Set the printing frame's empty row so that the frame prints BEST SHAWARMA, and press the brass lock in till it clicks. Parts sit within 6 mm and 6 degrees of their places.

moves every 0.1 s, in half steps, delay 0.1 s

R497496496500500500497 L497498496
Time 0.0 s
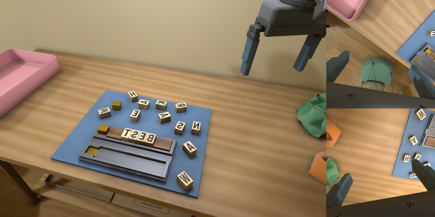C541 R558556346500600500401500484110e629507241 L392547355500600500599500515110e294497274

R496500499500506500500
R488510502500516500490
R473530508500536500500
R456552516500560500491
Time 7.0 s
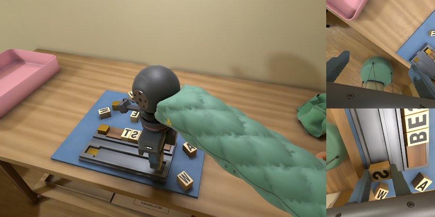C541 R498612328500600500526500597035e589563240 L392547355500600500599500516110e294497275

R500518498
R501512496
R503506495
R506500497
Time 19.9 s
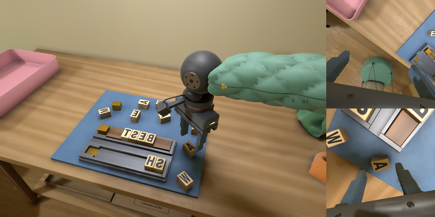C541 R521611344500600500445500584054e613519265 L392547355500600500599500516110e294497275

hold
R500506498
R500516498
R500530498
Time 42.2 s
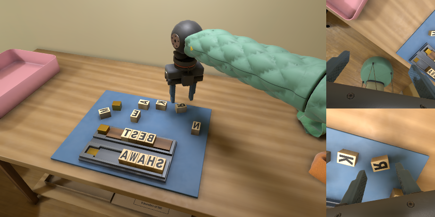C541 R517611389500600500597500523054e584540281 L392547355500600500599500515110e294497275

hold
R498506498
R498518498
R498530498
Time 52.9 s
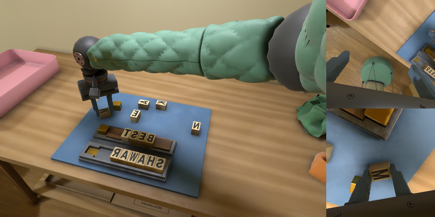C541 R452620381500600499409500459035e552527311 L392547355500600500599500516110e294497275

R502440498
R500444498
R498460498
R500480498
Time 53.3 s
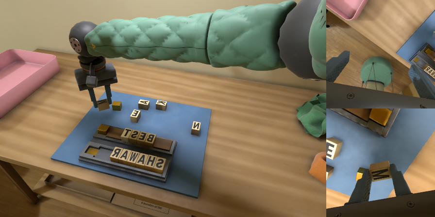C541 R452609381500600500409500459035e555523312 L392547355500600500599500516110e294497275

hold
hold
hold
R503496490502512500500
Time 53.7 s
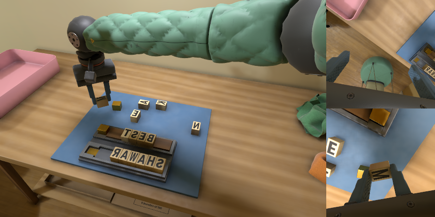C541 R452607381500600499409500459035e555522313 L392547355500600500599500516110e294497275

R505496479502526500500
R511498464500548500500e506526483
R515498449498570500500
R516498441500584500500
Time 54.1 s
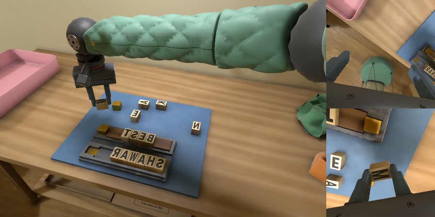C541 R453607376500600500401500483035e558524311 L392547355500600500599500515110e294497275

R515498439500590500500
R517498437500592500500
R517498435500594500500
R517498437500592500500e519542461
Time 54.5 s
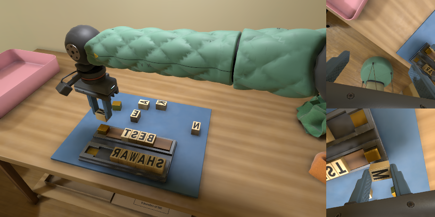C541 R457607363500600500412500547035e565530303 L392547355500600500599500516110e294497275

R515500437500592500500
R515498437500592500500
R517498437500592500500
R517498437500590500500
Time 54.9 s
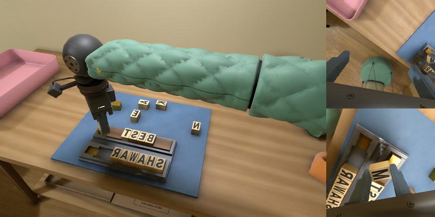C541 R460607351500600500460500592035e572538294 L392547355500600500599500516110e294497275

R513498439500586500500
R513500448500574500500
R511504462500556500500
R505512479500534500500
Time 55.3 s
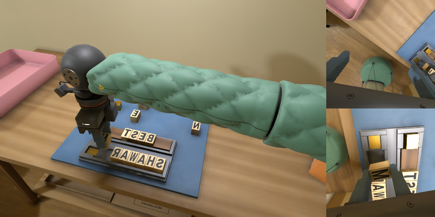C541 R463607339500600500515500599035e577544284 L392547355500600500599500516110e294497275

R503522490
R499526496500504500500
R499528496
R499526496
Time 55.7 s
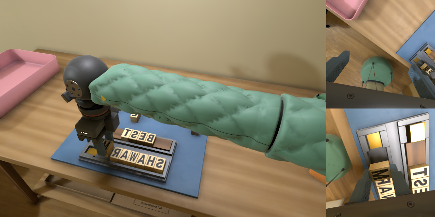C541 R464612338500600500526500596035e577547281 L392547355500600500599500516110e294497275

R502522498
R504514497
R504508497
R506502497
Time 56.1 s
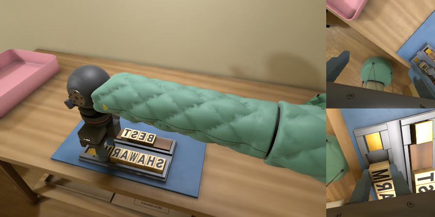C541 R464616337500600500526500597035e577549280 L392547355500600500599500516110e294497275

R508500497e493506497
hold
hold
hold
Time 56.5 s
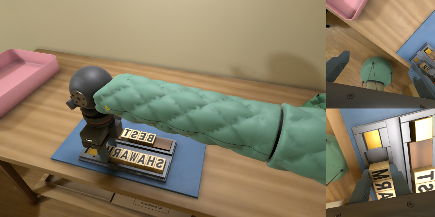C541 R465617337500600500526500597035e577549279 L392547355500600500599500516110e294497275

R500498498
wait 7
R500496498500500500512
hold
hold
hold
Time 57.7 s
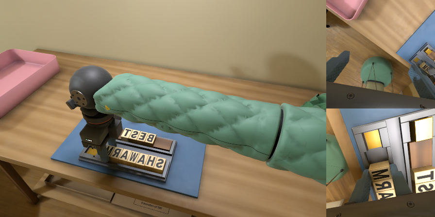C541 R465617337499600500526500597045e577549279 L392547355500600500599500516110e294497275

R500496498
R500486498
R502474498
R503464504500496500500
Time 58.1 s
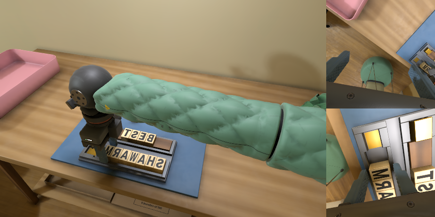C541 R465616337499600500526500597047e577549279 L392547355500600500599500516110e294497275

R506458513500486500507
R514466540500466500500
R524480565500446500500
R531490588500428500500
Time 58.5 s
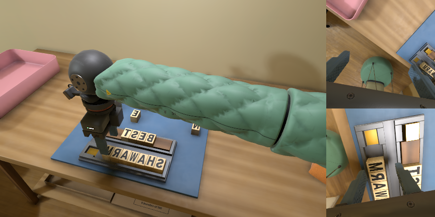C541 R467609341499600500514500599054e579544282 L392547355500600500599500516110e294497275

R537494600500416500500
R537496604500412500500
R538498606502412500500
R537500604502412500500
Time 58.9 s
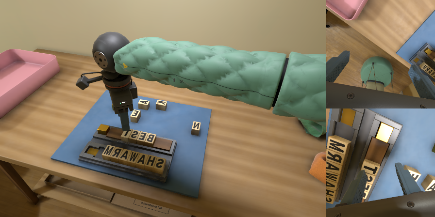C541 R474608362500600499458501591054e578534292 L392547355500600500599500516110e294497275

R537502604502412500500
R534506596500418500500
R528508585500428500500
R521506560502446500500
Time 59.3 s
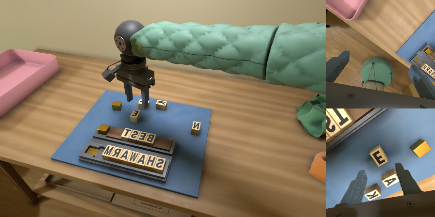C541 R482610384500600499413500550054e574526300 L392547355500600500599500516110e294497275

R513504533502468500500
R504498512502486500500
R500496502
hold
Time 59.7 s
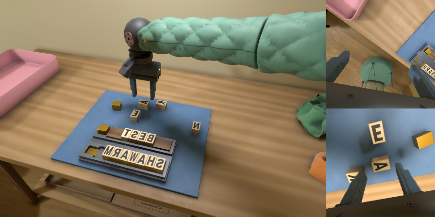C541 R485611393500600500403500524054e570524304 L392547355500600500599500516110e294497275

hold
R498506498
R498518498
R497530496
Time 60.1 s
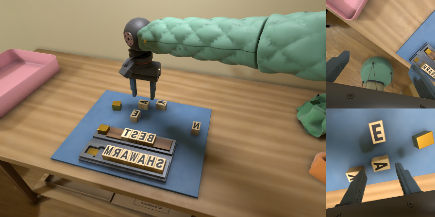C541 R485612393500600500403500524054e570524304 L392547355500600500599500516110e294497275

R497534496
R500528498
R500518498
hold
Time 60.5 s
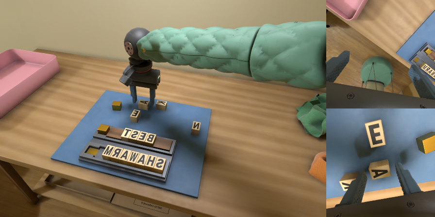C541 R484619393500600500403500524054e568527303 L392547355500600500599500516110e294497275

R499500496
R499498496500500500471
hold
R500496498
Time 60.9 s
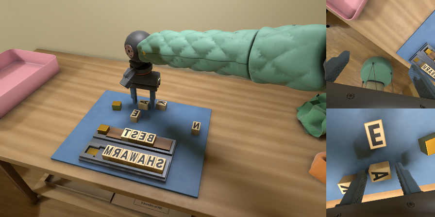C541 R484620393500600500403500524054e568527303 L392547355500600500599500516110e294497275

hold
hold
hold
R500494498
R500486498e482508505
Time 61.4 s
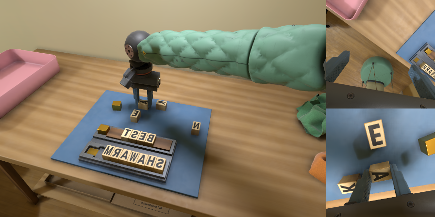C541 R484620393500600500403500524035e568527303 L392547355500600500599500516110e294497275

R500472498
R500452498
R500436498
R500444498
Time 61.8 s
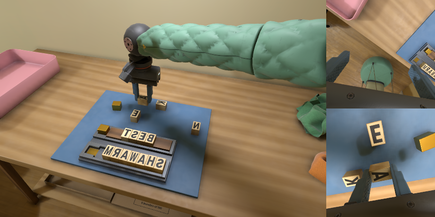C541 R484615393500600500403500524035e569526303 L392547355500600500599500516110e294497275

R498462498
R498480498
hold
hold
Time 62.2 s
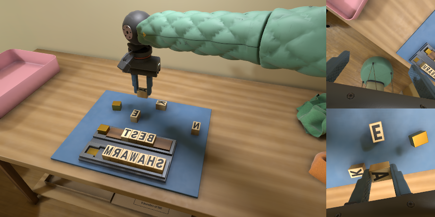C541 R484607393500600500403500524035e571523304 L392547355500600500599500516110e294497275

R493498483500512500500
R485498466500526500500
R471498438500550500500
R457496413500572500500
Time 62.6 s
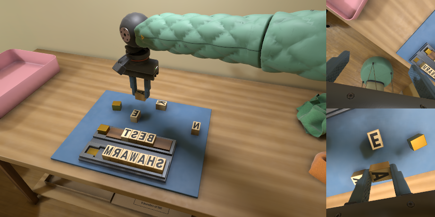C541 R482607389500600500407500537035e572524303 L392547355500600500599500516110e294497275

R451496398500584500500
R446496393500590500500
R446498391500592500500e489556469
R446498393500590500500e485560468
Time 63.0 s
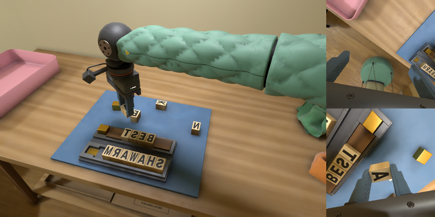C541 R472607368500600500445500583035e575530296 L392547355500600500599500516110e294497275

R448500392498590500500e481560466
R451498398498586500500e479556467
R457500411500574500500
R466502430500558500500
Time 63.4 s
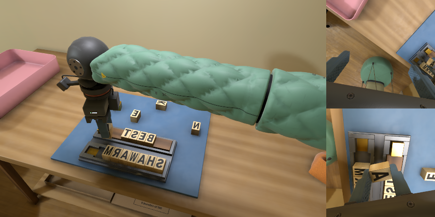C541 R462607346500600500504500600035e574542288 L392547355500600500599500516110e294497275

R480508458500536500500
R491516481500516500500
R501520494
R504522497
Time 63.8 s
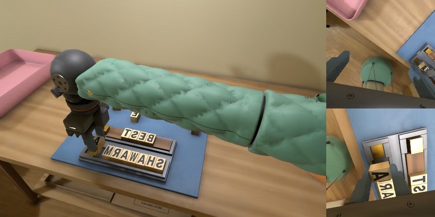C541 R458609339500600500526500597035e572548284 L392547355500600500599500516110e294497275

R504520497
R504520497
R502516498
R500512498
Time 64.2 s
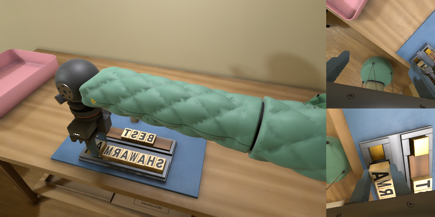C541 R459614339500600500526500597035e572549283 L392547355500600500599500516110e294497275

R500508498
R500506498
R500502498
R500500498
